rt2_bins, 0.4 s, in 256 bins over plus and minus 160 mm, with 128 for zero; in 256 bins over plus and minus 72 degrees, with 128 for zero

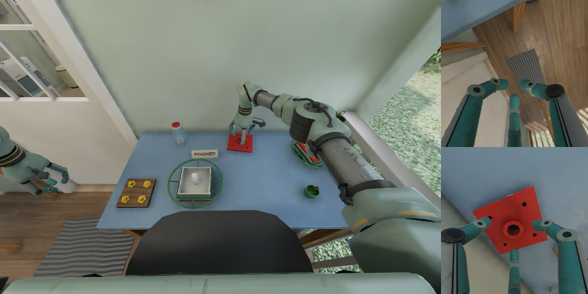R 650 -111 54, -1 0 -100, -49 87 1, 74, tips 0 -53 147, 37 21 147, -35 20 147. L 368 593 98, 0 0 -100, -99 -13 0, 23, tips 0 20 147, 17 -10 146, -17 -10 147. Base. Camera 105 2 598, 66 -1 -75, -1 -100 0

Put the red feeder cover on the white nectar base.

0 128 128 128 128 128 128 156 128 135 128 126 127 128 129 128 128 128 128 128 128 128 128 213 128 128 128 128 128 128 128 128 128 128 128 128
